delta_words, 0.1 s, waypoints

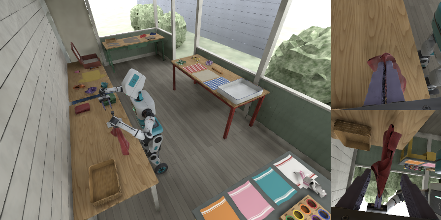R -726 1145 1455, 43 40 -81, 88 1 47, 60. L -528 1063 1083, -29 76 58, 89 0 45, 4. Base. Camera 1506, -3 64 77, 100 5 0

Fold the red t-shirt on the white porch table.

R right 2 up 10 away 5 tipnear 3 cw 1 tipright 2 L left 10 up 22 away 9 tipaway 3 tipleft 2 close 4 B500500499
